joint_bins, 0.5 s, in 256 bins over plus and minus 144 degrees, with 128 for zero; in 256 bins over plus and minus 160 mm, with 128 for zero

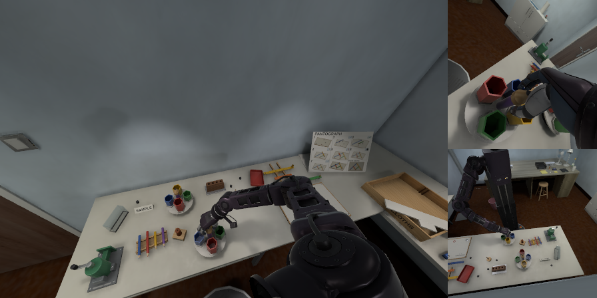R joints 39 45 -85 87 87 -30 -55, 380 -119 141, 0 -1 -100, 18 98 -1, 36, tips 12 15 105, 20 63 105, 5 64 105, -9 34 55, -18 33 49. Torso joints 926. Base. Head -31 42. Camera 123 -46 873, 64 -38 -67, -51 -86 0

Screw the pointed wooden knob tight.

135 116 126 110 137 96 82 113 128 128 128 128 128 128 128 128 128 128 128 128 128 128 128 128 128 128 128 128 128
